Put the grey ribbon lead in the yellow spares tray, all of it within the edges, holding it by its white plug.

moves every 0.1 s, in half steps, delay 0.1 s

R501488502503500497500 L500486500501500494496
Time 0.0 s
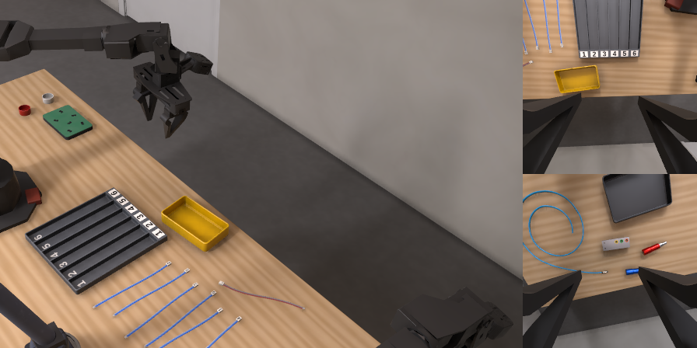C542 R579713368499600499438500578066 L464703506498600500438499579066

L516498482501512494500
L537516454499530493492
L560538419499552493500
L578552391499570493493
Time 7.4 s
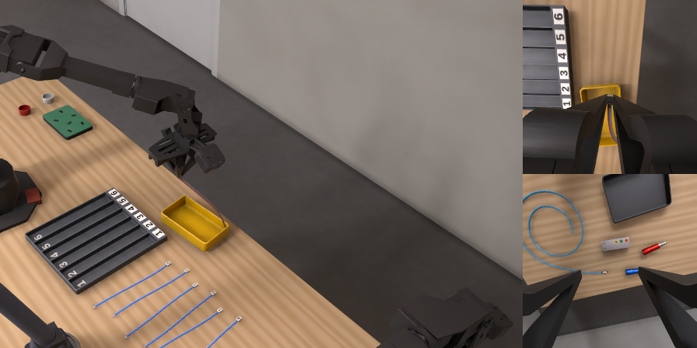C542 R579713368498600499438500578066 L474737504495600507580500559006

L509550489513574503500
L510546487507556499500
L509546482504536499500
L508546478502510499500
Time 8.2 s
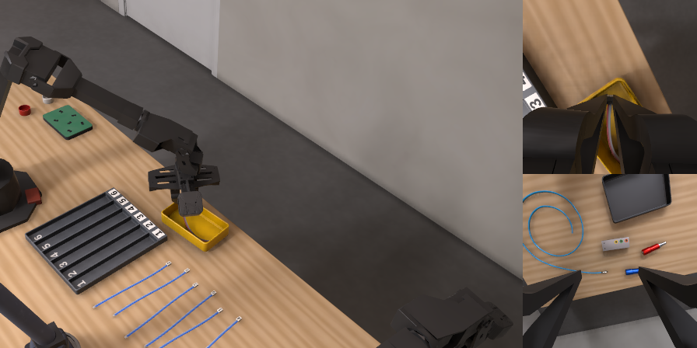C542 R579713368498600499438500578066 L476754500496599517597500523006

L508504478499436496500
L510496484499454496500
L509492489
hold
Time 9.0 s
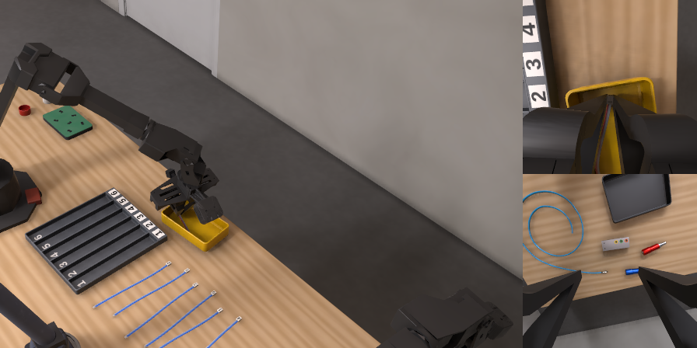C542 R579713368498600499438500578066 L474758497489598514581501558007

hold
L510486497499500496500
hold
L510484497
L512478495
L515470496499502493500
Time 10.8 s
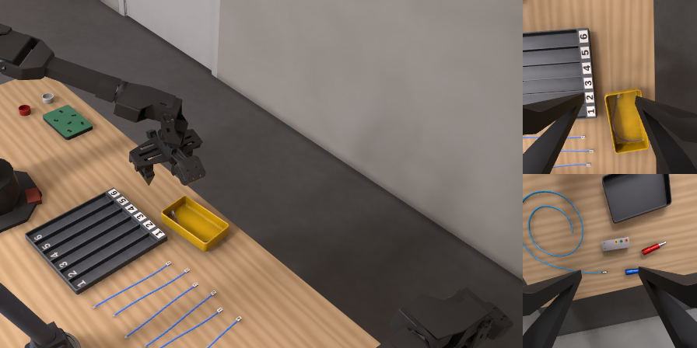C542 R579713368498600499438500578066 L463730497489598514582501558059

hold
L495480497
hold
hold
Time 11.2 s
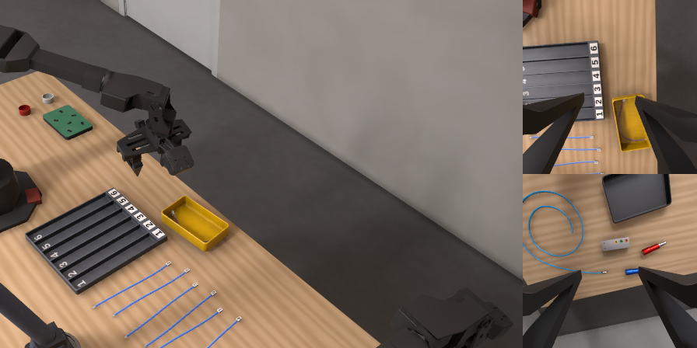C542 R579713368498600499438500578066 L459726498489598514582501558059

hold
hold
hold
hold
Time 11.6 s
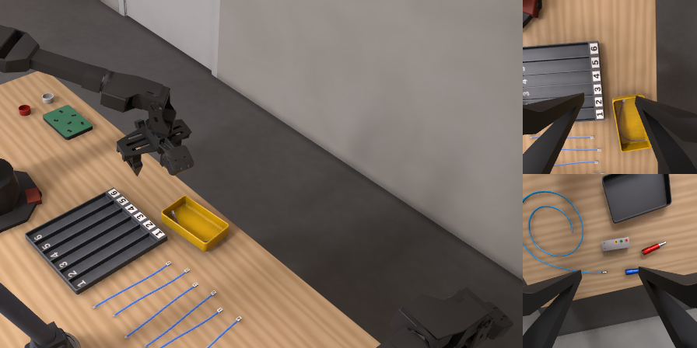C542 R579713368498600499438500578066 L459726498488598514582502558059

hold
hold
hold
hold
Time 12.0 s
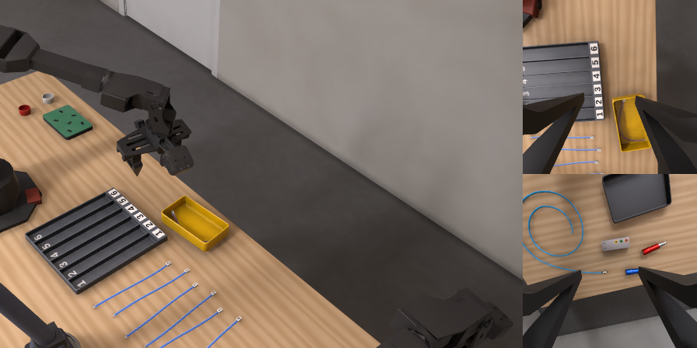C542 R579713368498600499438500578066 L459726498488598514582502558059

done
